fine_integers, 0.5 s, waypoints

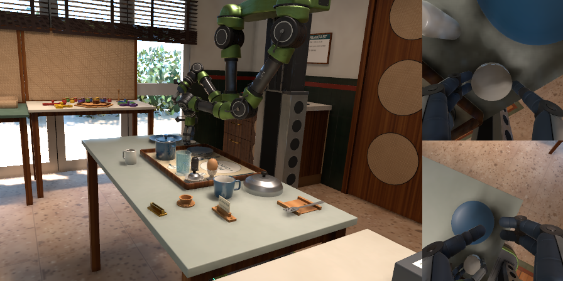R 243 -508 207, 22 -37 -90, -86 -51 0, 20, tips 0 -19 129, 12 18 130, -12 18 130. L 247 -312 30, 0 1 -100, -70 -71 0, 67, tips 0 41 146, 12 -42 147, -12 -43 147. Base. Camera 1059 1275 448, -50 -84 -23, -86 50 5
24283,-50803,20673,24924,-14219,5659,2031,0,-1934,12948,1151,1808,13036,-1152,1807,13034,24660,-31244,2968,-29042,11870,61,6672,0,4142,14557,1152,-4221,14655,-1151,-4260,14665,0,0,0

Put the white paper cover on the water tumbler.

24284,-50812,20673,24916,-14212,5667,2030,0,-1885,12937,1151,1864,13032,-1151,1863,13029,30289,-28127,12208,-29792,10187,82,6418,0,3982,14552,1152,-4039,14653,-1151,-4153,14663,6,7,1
